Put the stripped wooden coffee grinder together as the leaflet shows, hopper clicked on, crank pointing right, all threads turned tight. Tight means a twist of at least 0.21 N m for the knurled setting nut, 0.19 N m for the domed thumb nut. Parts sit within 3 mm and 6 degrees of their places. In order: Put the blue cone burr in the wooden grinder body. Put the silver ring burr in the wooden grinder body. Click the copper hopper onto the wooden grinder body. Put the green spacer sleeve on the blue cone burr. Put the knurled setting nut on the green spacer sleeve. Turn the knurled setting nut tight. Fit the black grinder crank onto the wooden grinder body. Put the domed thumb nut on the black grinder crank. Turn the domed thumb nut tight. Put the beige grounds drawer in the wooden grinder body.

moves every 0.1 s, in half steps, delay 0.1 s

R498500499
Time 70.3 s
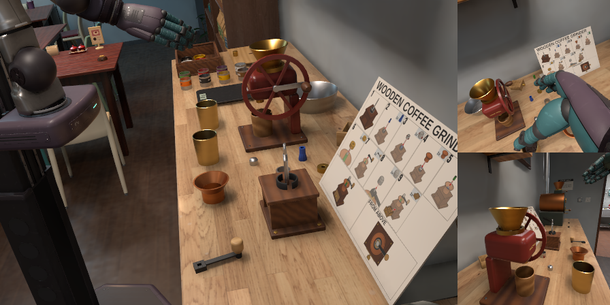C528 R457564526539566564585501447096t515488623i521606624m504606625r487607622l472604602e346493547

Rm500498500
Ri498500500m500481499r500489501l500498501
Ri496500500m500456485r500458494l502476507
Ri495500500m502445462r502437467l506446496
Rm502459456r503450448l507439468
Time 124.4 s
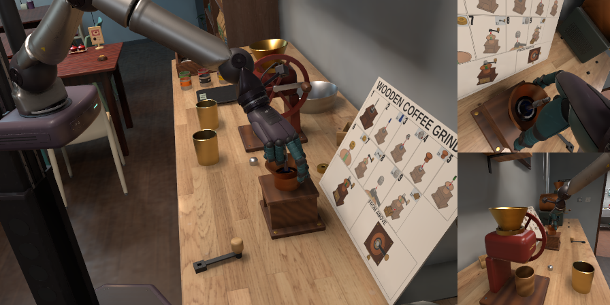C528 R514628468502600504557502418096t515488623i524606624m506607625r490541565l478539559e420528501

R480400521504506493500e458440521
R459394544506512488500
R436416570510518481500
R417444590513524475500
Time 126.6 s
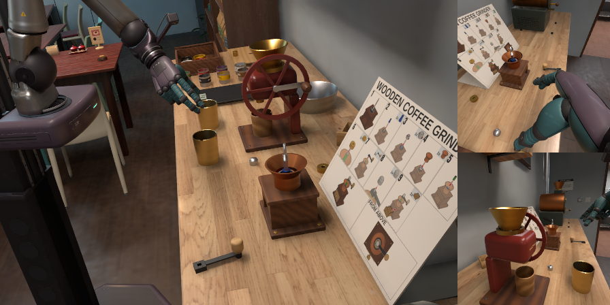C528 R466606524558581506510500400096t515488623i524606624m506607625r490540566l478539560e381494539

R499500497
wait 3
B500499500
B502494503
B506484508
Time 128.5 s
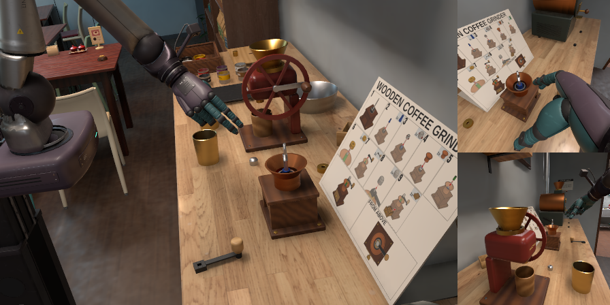C528 R488606486556581519532500405096t515488623i524606624m506607625r490540566l478539560e402494480

B513466518
B509475513
B505485507
hold
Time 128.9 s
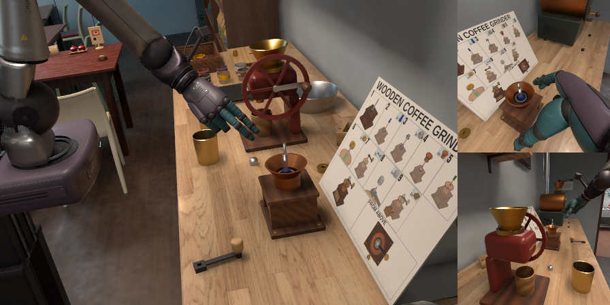C528 R494606478555581521536500407096t515488623i524606624m506607625r490540566l478539560e407494471

hold
hold
hold
hold
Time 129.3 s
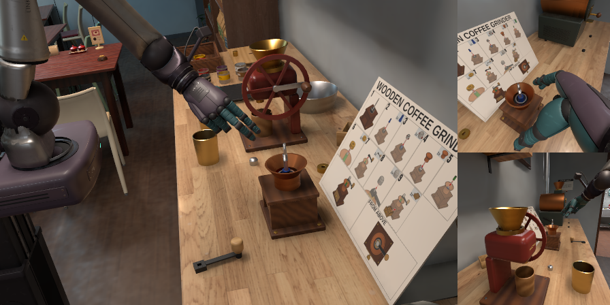C528 R493606479555581521536500407096t515488623i524606624m506607625r490540566l478539560e407494471

hold
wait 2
Ri499500500
Ri498500500m499490501
Ri495500500m498465493
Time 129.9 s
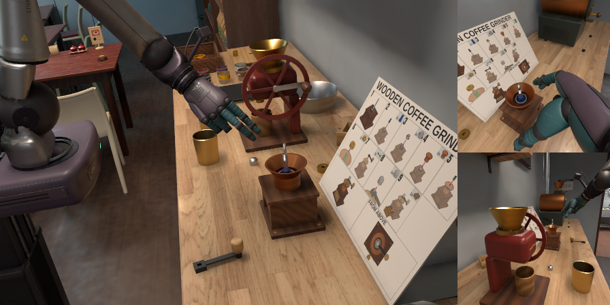C528 R494606478555581521536500407096t515488623i524606624m506606625r490540566l478539560e407494471

Ri493500500m499445471
Ri493500499m501452456
Rm502474462
hold
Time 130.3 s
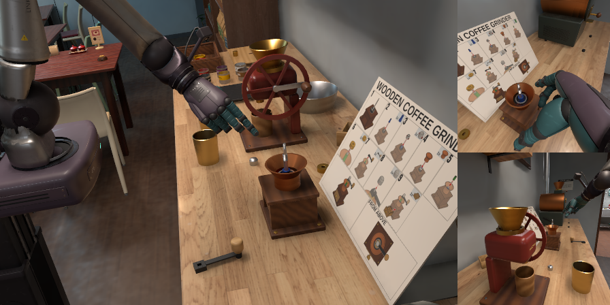C528 R494606478555581521536500407072t515488623i516603625m506547590r490540566l478539560e407494471

Ri500503499m500498493
Rm500500495
R505502503t500508501i500492500
R526508520t500511501i500488501
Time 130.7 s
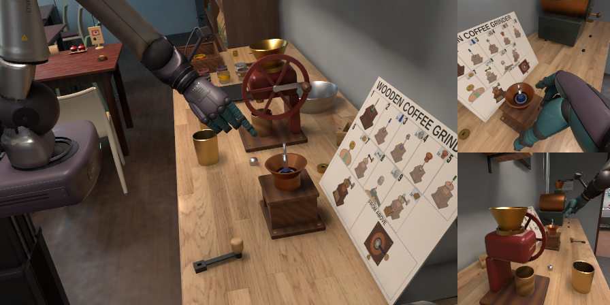C528 R494606478555581521536500407070t515488623i515603625m506543576r490540566l478539560e408494471

R551516540499498502500t500515501i500487500
R576522558498498504500t500513500i500489500
R589528567498496504500t500512500i500488500
R595530572500496504500t500513500i500488500
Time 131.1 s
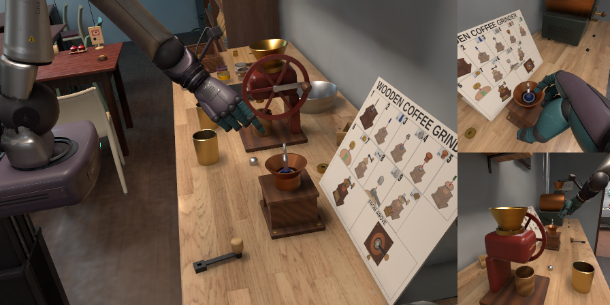C528 R503608485554582521537500407044t515505624i515586625m506544575r490540566l478539560e419498475

R597530573498496504500t500512500i500489500
R597530573498496504500t500509500i500495500
R596532575t501500500i500497500
R597532573499496502500t501513498i502484497m500500498r500501498l501500499
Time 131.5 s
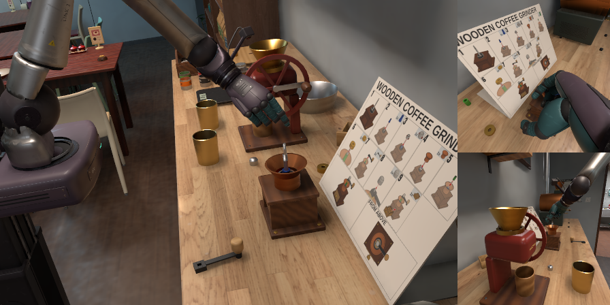C528 R519614498551583521539499408026t515518624i515575625m506543574r490540566l478539560e434507481

R600532572500496504500t500500499i500498500m500500499r499500500l501500500
R601532571t499501500i499503500m500500501
R602532569500496504500m500500501r500500501
R602534564499496502500
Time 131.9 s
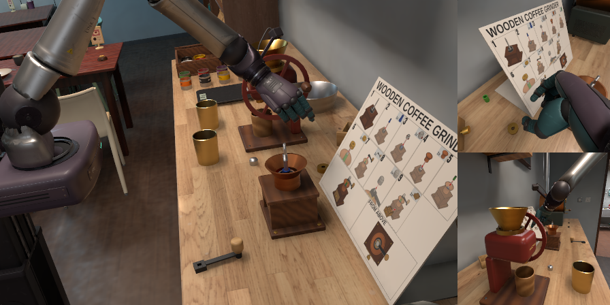C528 R536620511548585522541500409022t515521624i515572625m506543574r490540566l479539559e448519486

R604534559499496502500
R605536553499494502500
R605536546
R594534531500496500500
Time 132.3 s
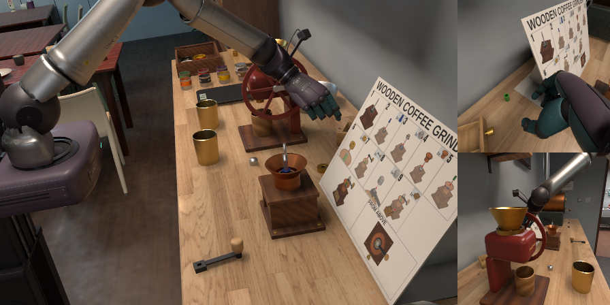C528 R554626522546586522543500410023t515520624i515574625m506543574r490540566l479539560e459535491

R574528518501496498500
R543518509
R520506501501498498500
hold
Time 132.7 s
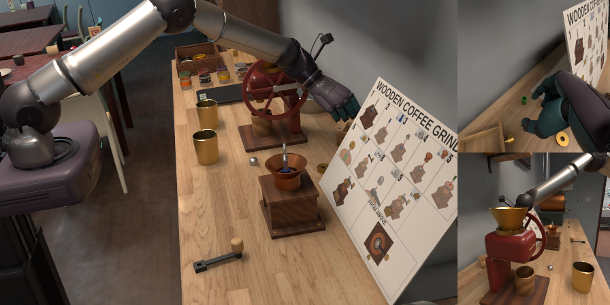C528 R565631526545586523545500411023t515520624i515574625m506543574r490540566l479539560e464545492

hold
hold
R524514497
R550532495501500498500
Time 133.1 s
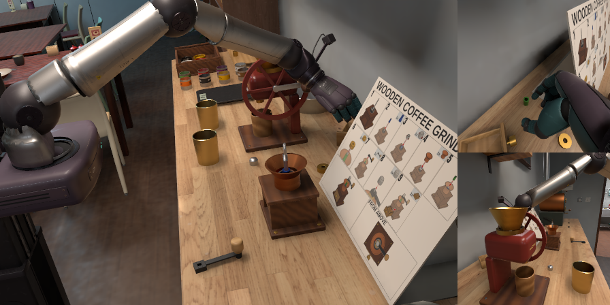C528 R566631526546586523545500411023t515520624i515574625m506543574r490540566l479539560e464547493

R566560482503502495500
R563580465505506491500
R542590450506512488500
R522592441505516487500
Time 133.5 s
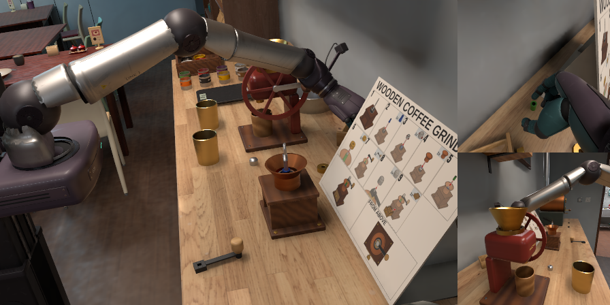C528 R577641523548585523543500410023t515520624i515574625m506543574r490540566l479539560e469563493

R508584450504514488500
R504574466
R503548481
hold
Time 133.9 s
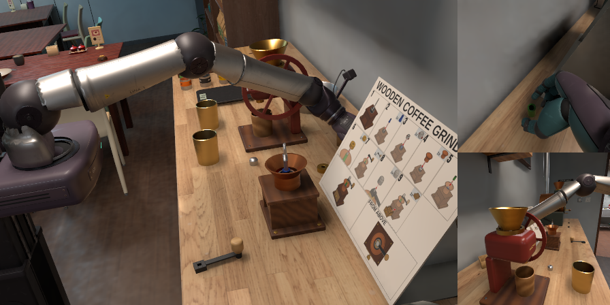C528 R579655515554581521537500407023t515520624i515574625m506543574r490540566l479539560e470572493

hold
hold
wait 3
R496496498
hold
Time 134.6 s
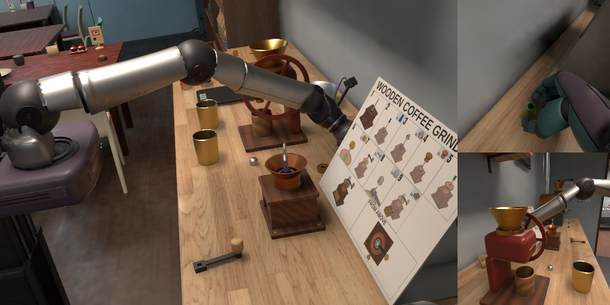C528 R579657515554581521537500407023t515520624i515574625m506543574r490540566l479539560e470573493

hold
hold
Rt500505500i500496500
hold
Rt500505500i500496500
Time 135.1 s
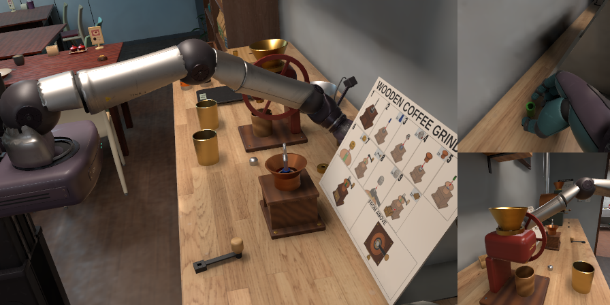C528 R579657515554581521537500407019t515524624i515571625m506543574r490540566l479539560e470573493

R497498496t500504500i500496500
Rt500504500i500496500
Rt500504500i500496500
Rt500504500i500496500
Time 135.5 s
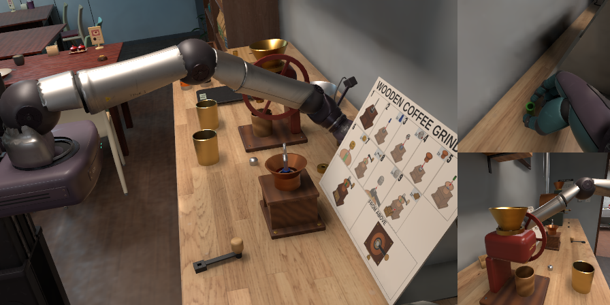C528 R579657515554581521537500407012t515529624i515567625m506543574r490540566l479539560e470573493

R496498498t500504500i500496500
Rt500504500i500496500
Rt500504500i500496500
Rt500504500i500495500
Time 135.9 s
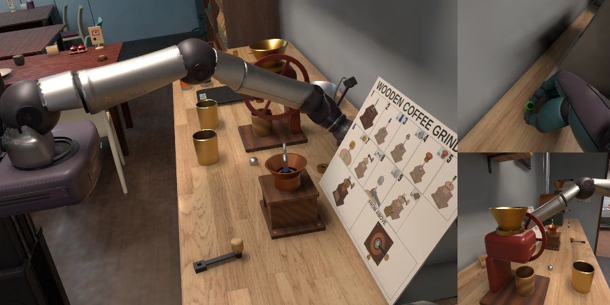C528 R579657515554581521537500407005t515533624i515563626m506543574r490540566l479539560e470573493

Rt500501500i500498500
Rt500503499i500496499m500500498r500500498l500500498
Rt500504498m500500497r500500497
Rt500507498i501494498m500500497l500500497
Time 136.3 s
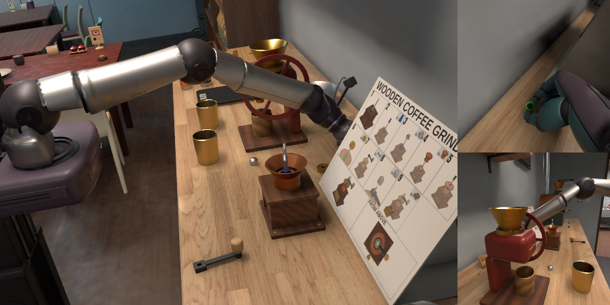C528 R579657515554581521537500407005t515533624i515562626m506544572r490540564l479539558e470573493

Rm500500497r500500497
Rt500506499i501495499m500500497r500501498l500501498
hold
hold
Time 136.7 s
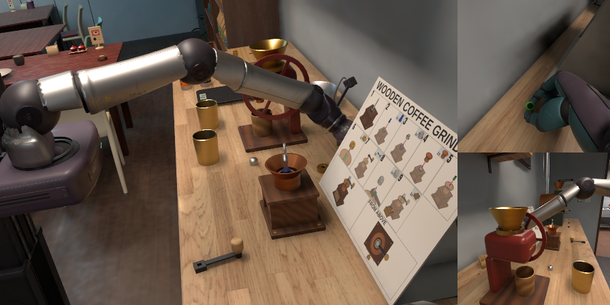C528 R579657515554581521537500407004t515534624i516561626m506544569r490541561l479540556e470573493

hold
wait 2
Rt501509497i501491497m500500499r499500499l500500499
Rt501512496i501488496m500500497r499501497l500501498
Rt501513496i502488496
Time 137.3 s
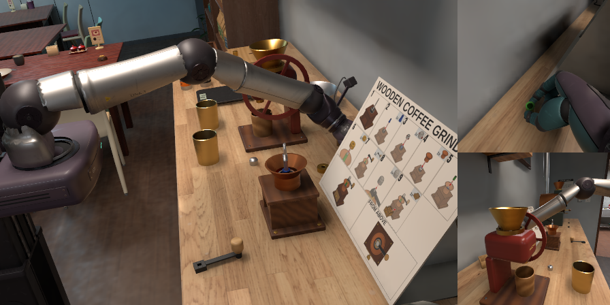C528 R579657515554581521537500407003t515534624i515561625m506544568r490541560l478540555e470573493

Rm500500497r500501497l501501498
Rm500500497l500501498
Rm500501498r500501498
hold
hold
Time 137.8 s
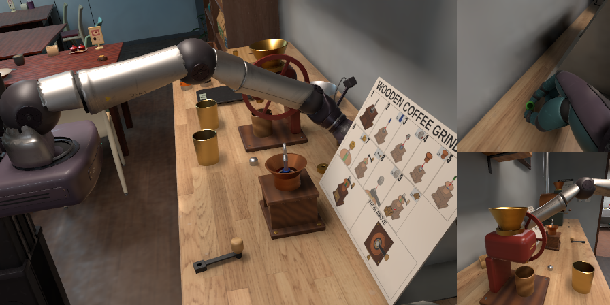C528 R579657515554581521537500407004t515534624i516561626m506545563r490543556l478541552e470573493

Rm500501499r500501499l501499500
hold
Rm500500499
Rl501499501
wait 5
R493470514502492496500e493466510
R484444535504484493500e486432513
R468418553505478491500e478400516
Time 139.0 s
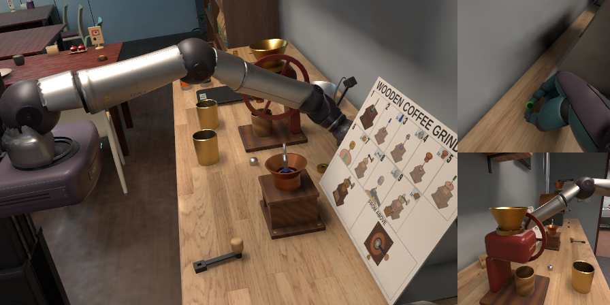C528 R579655516555580523539500408004t515534624i516561626m507545563r490543556l479540552e469568494

R448410556505476491500e469384511
R427408545
R408410524502492496500
R399416495500504500500
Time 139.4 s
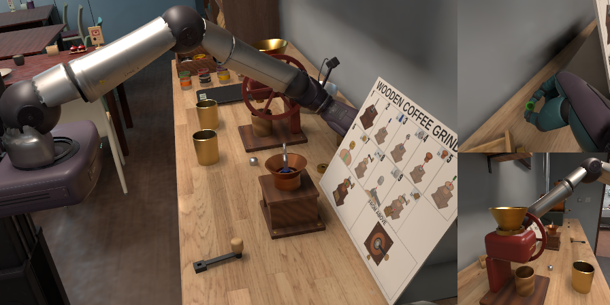C528 R570640526555577531549500413004t515534624i516561626m507545563r490543556l479540552e463547496

R394422469499512502500
R396430444498516504500
R400436428498516504500
R408440413498516504500
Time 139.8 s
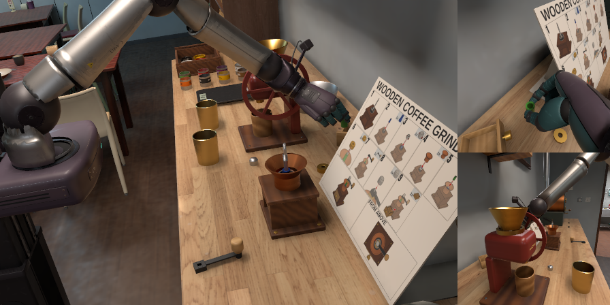C528 R553628521557578528544500410004t515534624i516561626m507545563r490543556l479540552e453528493

R411444406500516504500
R414448401500514504500
R416450397498514504500
R419450397498514504500
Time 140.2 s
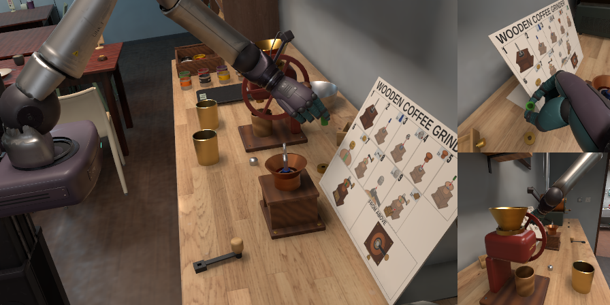C528 R539618505557579523537500407004t515534624i516561626m507545563r490543556l479540552e443514486

R421452396498514504500
R422452394498514504500
R423452392498514504500
R423452392500514504500
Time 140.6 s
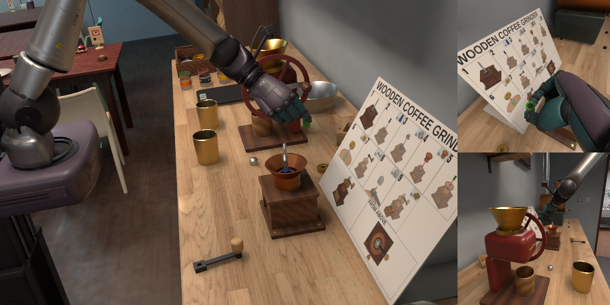C528 R526610488558580518530500405004t515534624i516561626m507545563r490543556l479540552e431504478

R426458396500512504500
R441478410501510503500
R459500431499506502500
R479510458
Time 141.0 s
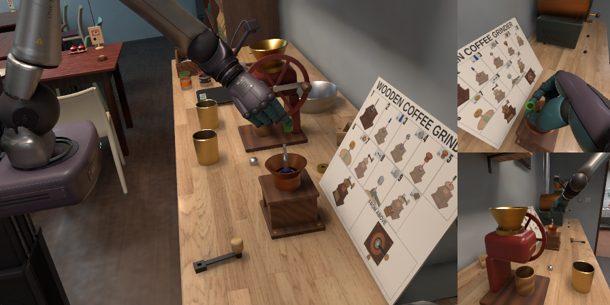C528 R515605472557581514523501403004t515534624i516561626m507545563r490543556l479540552e421498472

hold
hold
hold
hold
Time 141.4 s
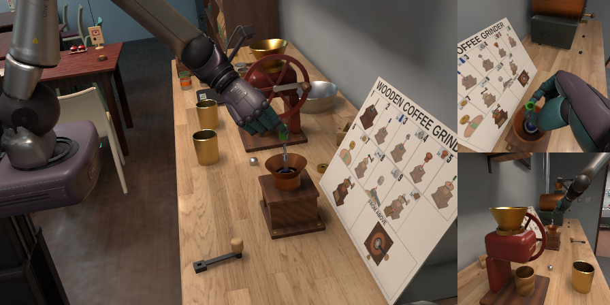C528 R513606468557581513523500403004t515534624i516561626m507545563r490543556l479540552e421498472

R497508496
R499518497
R499524497
R499524497
R496524498
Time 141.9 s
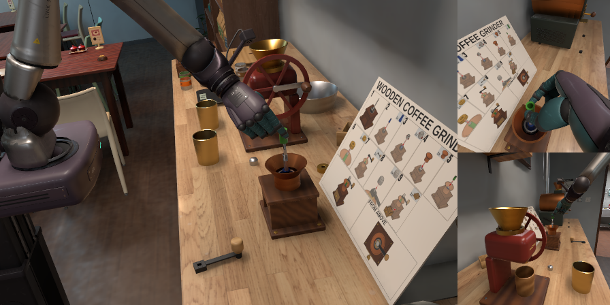C528 R514609468557581513523500403004t515534624i516561626m507545563r490543556l479540552e424500473

R496524498
hold
R499510497
hold
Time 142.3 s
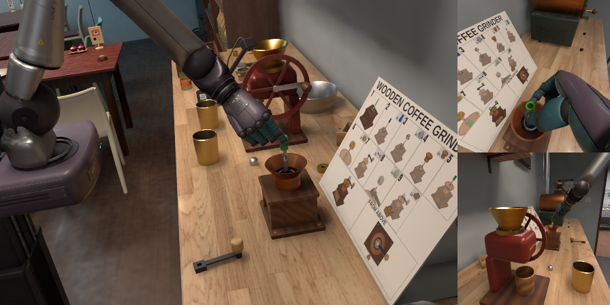C528 R513613468557581513523500403004t515534624i516561626m507545563r490543556l479540552e426501474

hold
R496498498
hold
R496508498e508504511
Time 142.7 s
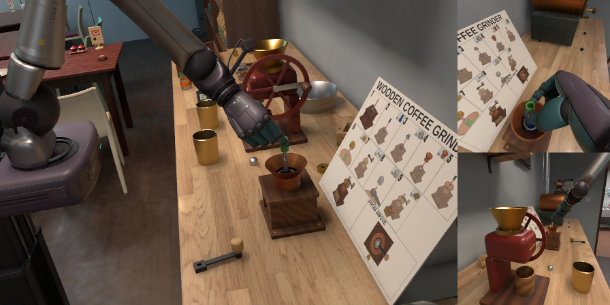C528 R513613468557581513523500403004t515534624i516561626m507545563r490543556l479540552e426501474

R498528499e524514515
R499546497
R499556497
R497550496
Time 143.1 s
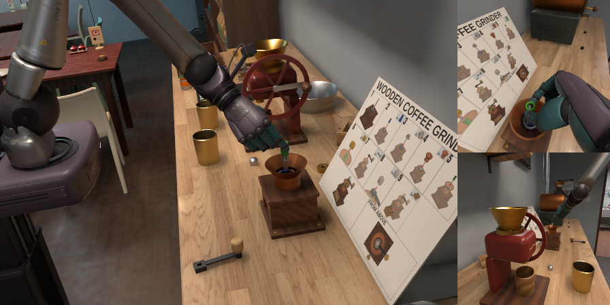C528 R514618468557581513523500403004t515534624i516561625m507545563r490543556l479540552e431504476

R496542498
R496528498
hold
hold
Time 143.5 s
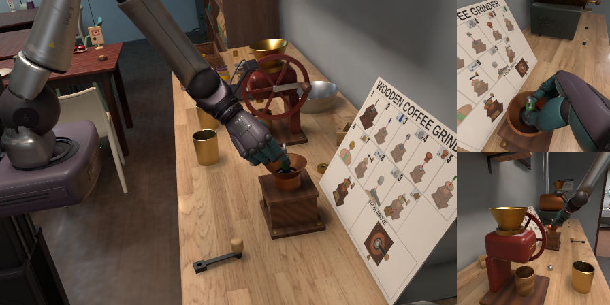C528 R514625468557581513523500403004t515534624i516561625m507545563r490543556l479540552e436507477

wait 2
Rt501506498i501494498
Rt499500500i500499500
Rt500498500i500502500
Rt500496500i500504500
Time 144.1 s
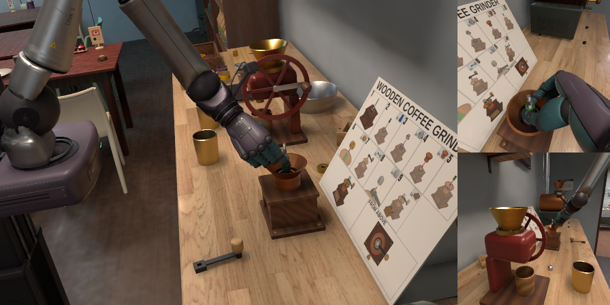C528 R513625468557581513523500403005t515533625i516562626m507545563r490543556l479540552e436507477

Rt500489500i500510500m500500502r500499502l500500502
Ri499509500m500497504r500498505
Rt500493500m500498507r500499503l500499505
Ri499501500m500499507r500497504
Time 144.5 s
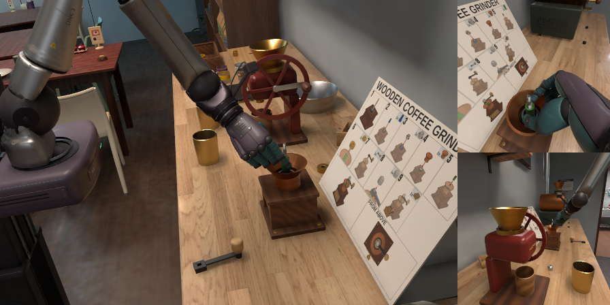C528 R513625468557581513523500403019t515523625i516571626m507543566r490542560l478540554e436507477

Rm500500506r500498504l501499504
Rm500501504
Rm500500502r500500502
Rm500501502r500500502l500500501
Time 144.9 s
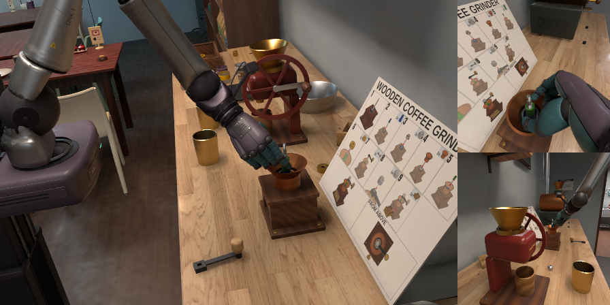C528 R513625468557581513523500403021t515522624i515571626m507543574r490540565l479539559e436507477

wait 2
R480472494t500495500i500505500r500501501
R464446495
R454436514500502500500
R456448545t500499500
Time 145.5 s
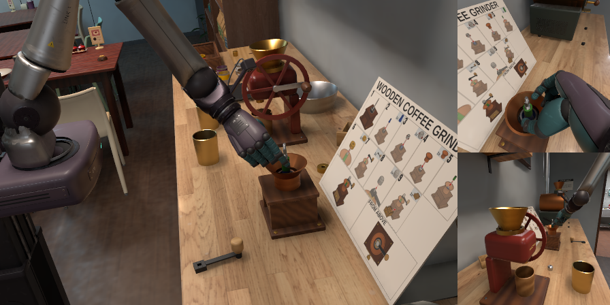C528 R510620467557581513523500403027t515518625i515576626m507544574r490540566l479539560e429502476

R472478580499502502500
R490504605499502502500
R513526613
R532542612501502503500
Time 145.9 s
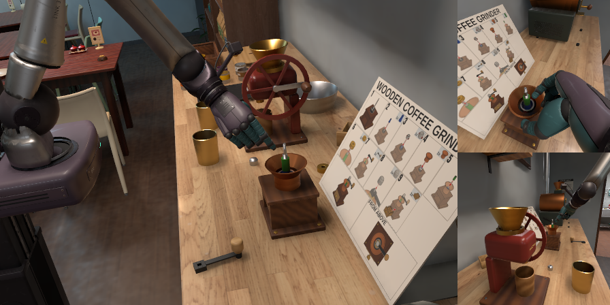C528 R506616480557581512521500402028t515517624i515576626m507544574r490540566l479539560e428503481

R551556597
R565566583502502501500
R572576569501504498500
R576582562501506498500
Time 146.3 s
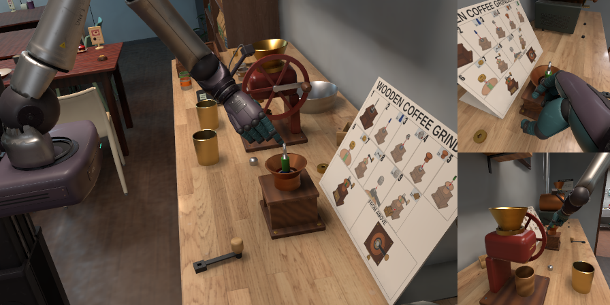C528 R515626497556582511520500402028t515517624i515576626m507544574r490540566l479539560e441514490

R574586557501508498500
R572586551501510498500
R563578544501510498500
R549564535501510498500
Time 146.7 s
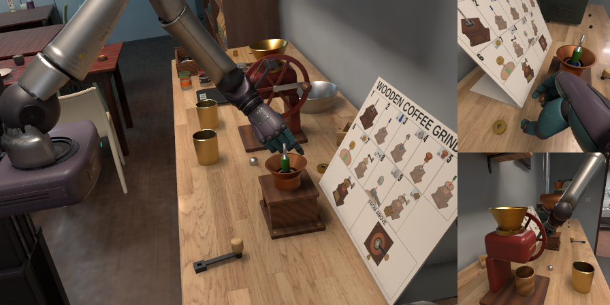C528 R528640507557582509515500401028t515517624i515576626m507544574r490540566l479539560e453531498

R530540520
hold
hold
hold
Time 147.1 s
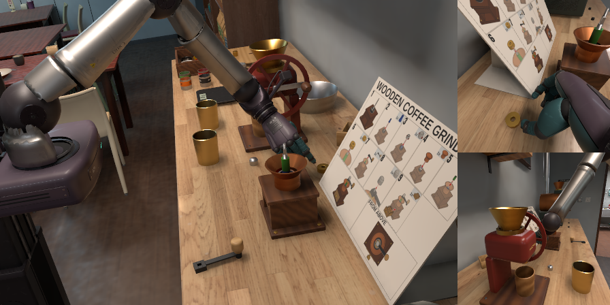C528 R533647511558581507511500401028t515517624i515576626m507544574r490540566l479539560e456537500

hold
R512514506500502500500
R526530516500506500500
R535546523500508500500
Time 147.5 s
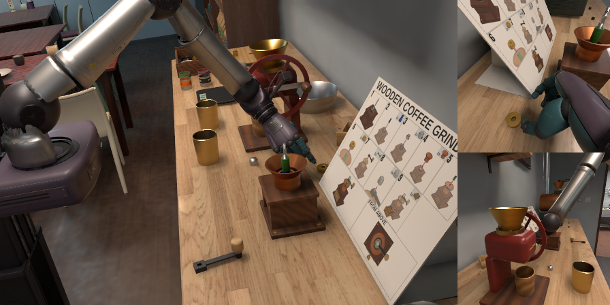C528 R534648511558581506511500401028t515517624i515576626m507544574r490540566l479539560e458540501

R539550525501510498500
R533550519
R524544510
R514530503
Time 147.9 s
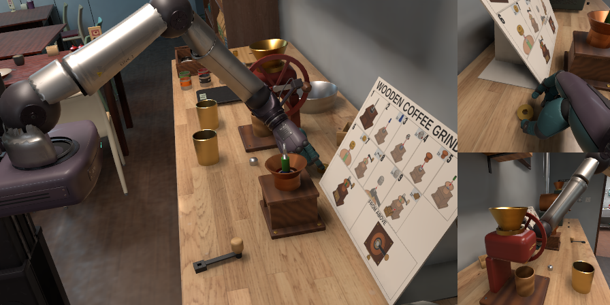C528 R541657515558581503506500400028t515517624i515576626m507544574r490540566l479539560e462552504

hold
hold
hold
hold
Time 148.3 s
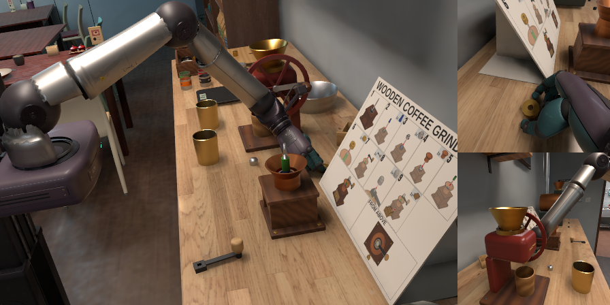C528 R542660515559581504506500400028t515517624i515576626m507544574r490540566l479539560e462554504

Rt500506500i500494500
hold
Rt500505500i500494500
Rt500505500i500493500
Rt500504500i500493500
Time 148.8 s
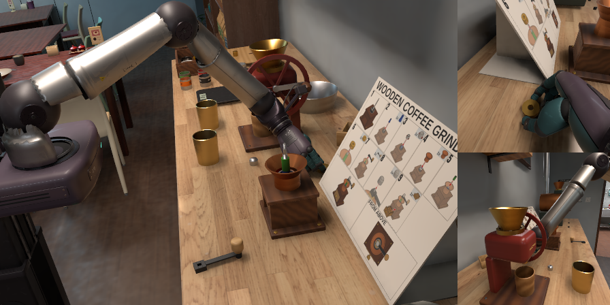C528 R542660515559581504506500400018t515524625i515570626m507544574r490540566l479539560e462554504

Rt500505500i500498500
Rt500503499i500495498m500500499
Rt500504499i501494498m500500497r500500497l500501498
Rt500506499i501492499l501500497
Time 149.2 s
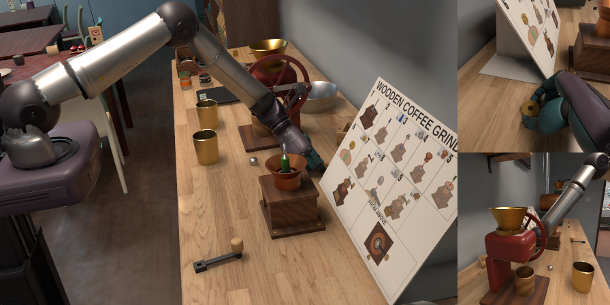C528 R542660516559581504506500400016t515524625i515567625m507544573r490540565l479539559e462554504

Ri501493499m500500497r500500497l501500497
Rm500500497r500500497l500500498
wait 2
Rt501511498i501490498m500500499r500501499l500501499
Rt501516496i502485496m500500497r500501498l501501498
Rt501517495i502484495r500501497l501501498
